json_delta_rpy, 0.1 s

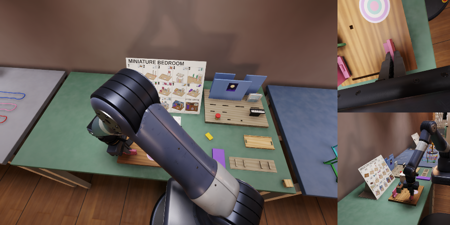R 273 378 70, 0 -26 -97, -100 0 0, 5. Base. Head 5 55. Camera 12 162 787, 57 5 -82, 10 -100 0

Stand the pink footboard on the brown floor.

{"arm": {"position": {"x": -0.4, "y": -0.1, "z": -3.4}, "grip": 0.00}}
